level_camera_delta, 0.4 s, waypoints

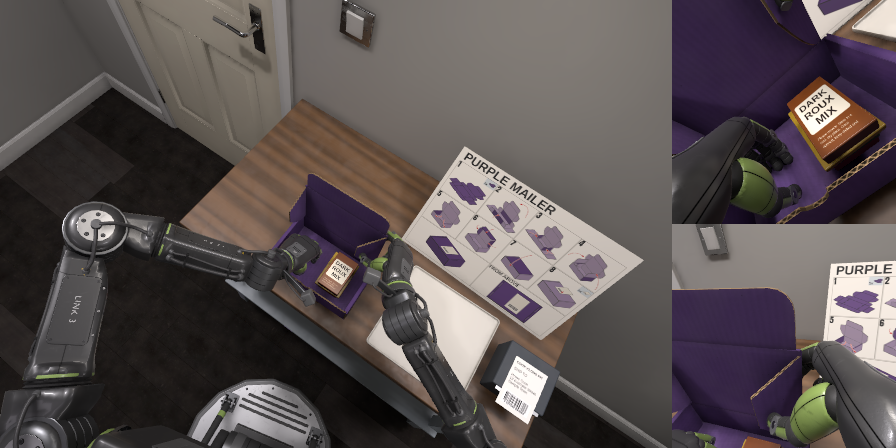R 133 804 315, -47 72 50, 61 -14 78, 34, tips 13 23 124, 24 74 125, 6 72 126, -10 40 66, -22 39 60. L -8 940 319, 4 100 4, -62 5 -78, 24, tips 15 -27 125, 21 -66 125, 4 -66 125, -13 -67 122, -27 -70 109. Base. Camera 1810, 6 91 42, 100 -7 0

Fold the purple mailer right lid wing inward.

R496502511500500500487t503507499i500494500m500493499r500501498l501501498 L499510500500500500497t504497499i500500499m500500500r500500500l500500500 B500500500
